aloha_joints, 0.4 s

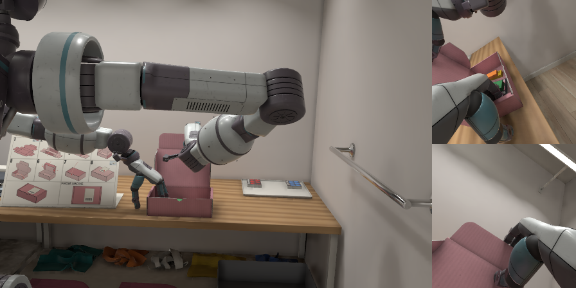R joints 113 84 -124 121 -56 -56 135, 693 -429 1036, 88 0 -47, 47 0 88, 58, tips 21 20 153, 29 100 155, 6 97 155. L joints 96 10 -97 94 69 -49 4, 561 -275 826, -1 8 -100, -12 99 8, 48, tips 21 -24 153, 30 -92 155, 6 -92 154. Torso joints 476. Base. Camera -952 -530 1329, 98 1 -17, 1 -100 3
[1.668, 0.167, -1.692, 1.640, 1.210, -0.860, 0.078, 0.40, 0.021, -0.024, 0.153, 0.030, -0.092, 0.155, 0.006, -0.092, 0.154, 1.976, 1.464, -2.170, 2.117, -0.976, -0.977, 2.349, 0.49, 0.021, 0.020, 0.153, 0.029, 0.100, 0.155, 0.006, 0.097, 0.155, 0.476, 0.000, 0.000, 0.000]

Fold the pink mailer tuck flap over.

[1.665, 0.151, -1.706, 1.618, 1.206, -0.872, 0.078, 0.46, 0.021, -0.024, 0.153, 0.031, -0.106, 0.155, 0.006, -0.092, 0.154, 1.835, 1.400, -2.100, 2.036, -1.108, -1.109, 2.452, 0.46, 0.022, 0.019, 0.153, 0.030, 0.093, 0.154, 0.006, 0.096, 0.155, 0.476, 0.000, 0.000, 0.000]
